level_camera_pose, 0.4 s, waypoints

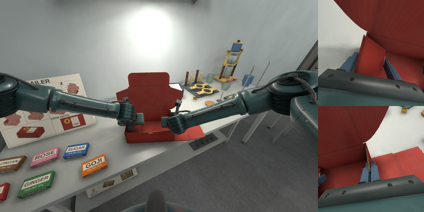R 64 435 453, -1 66 75, 100 -1 2, 3. L -128 442 440, -4 82 57, 100 0 8, 73. Base. Camera 474, 0 60 80, 100 0 0
R516609363499566575600499502003 L468610360496582557600500508073 B500500500

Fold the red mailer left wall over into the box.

R516613363499567574600500502005 L468614360496581558600499509073
